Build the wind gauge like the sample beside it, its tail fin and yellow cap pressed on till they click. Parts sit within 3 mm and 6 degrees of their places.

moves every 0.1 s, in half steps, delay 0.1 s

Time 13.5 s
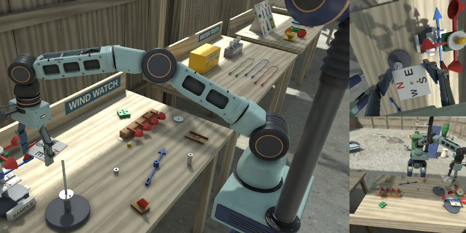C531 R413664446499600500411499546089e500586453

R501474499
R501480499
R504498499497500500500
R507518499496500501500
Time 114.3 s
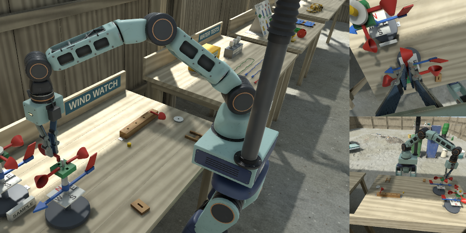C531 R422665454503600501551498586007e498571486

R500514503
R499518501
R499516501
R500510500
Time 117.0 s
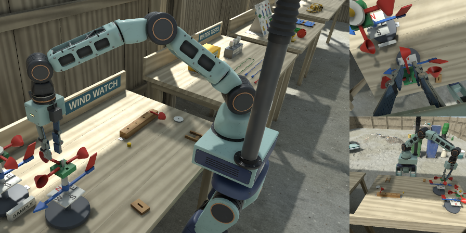C531 R422665456503600501552498585028e498570487

R532476566500524500500
R543486587501534501500
R551496602501546501500
R555502609501554501500
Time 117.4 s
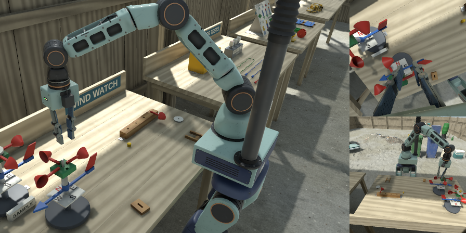C531 R430661472502600501570498571028e506560493

R553508611500556500506
R555512612501562499500
R553516611503564500513
R553518611501568501500
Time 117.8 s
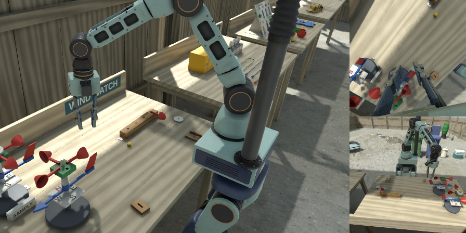C531 R442663497501600501594498533037e517551501

R556520611501572501507
R553522611501572501500e525486528
R552522609501574501507
R553524608501574501500
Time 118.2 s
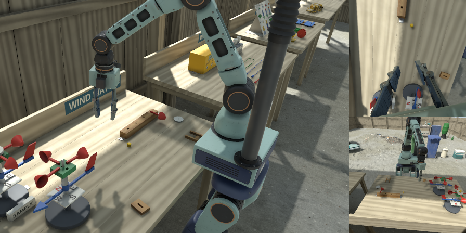C531 R454667521500600501598500478049e524547506

R553526608501574501500
R553528611500576503500
R553530611500576503500
R552530606501572501500
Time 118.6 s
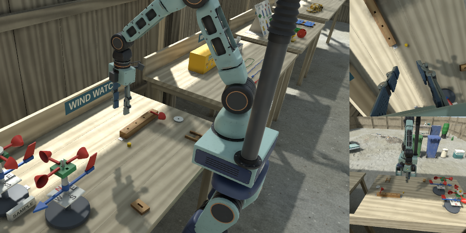C531 R465673545499600501570501428054e526546512

R553534608501574501500
R552536606500570503500
R552536606500568503500
R552536606500566503500
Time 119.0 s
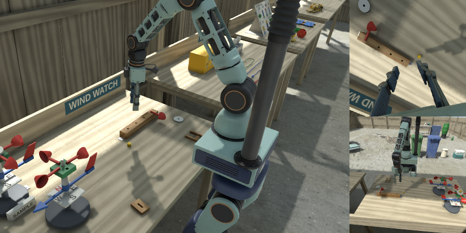C531 R477681569498600501521502402054e524550521

R552540606500562503500
R551544605500556503500
R548546602500552503500e492544566
R546548593501546501500e495546566
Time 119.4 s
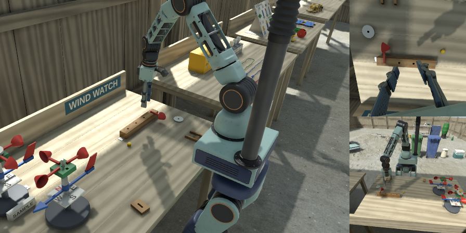C531 R488690592497600501475500403054e520558533

R543550587501540501500
R533550570501528501500
R524546548501518501500
R514536528501510501500
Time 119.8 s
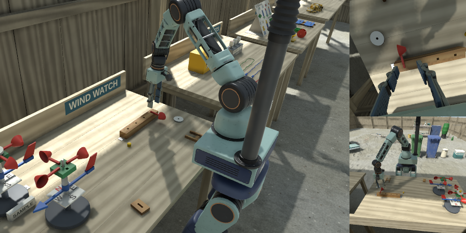C531 R497701610496600502450500414054e519569547

R506526513
hold
R499502501
hold
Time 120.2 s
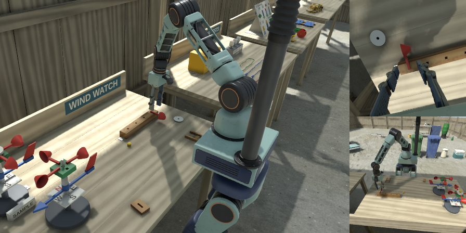C531 R498706613496600502447500415054e519573552

hold
R503512497500500500497
R507524496500500500474
R507534496
R503538497500498500477
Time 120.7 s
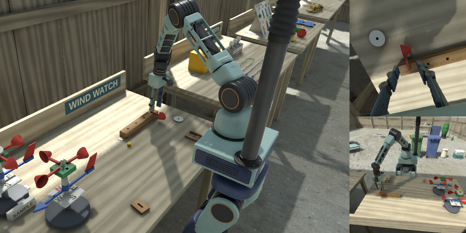C531 R499708612496600502447500415047e519574553

R501532499
R501520499
hold
hold
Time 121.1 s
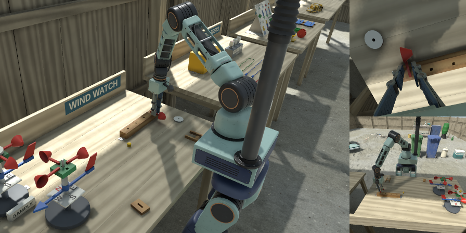C531 R499715612496600502448500415024e518578555

R500500500500500500476
hold
hold
hold
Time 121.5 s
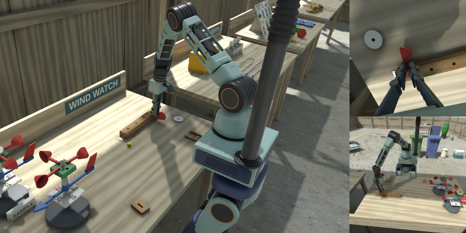C531 R499715612496600502448500415008e518578555

hold
hold
R500486500
R500472500
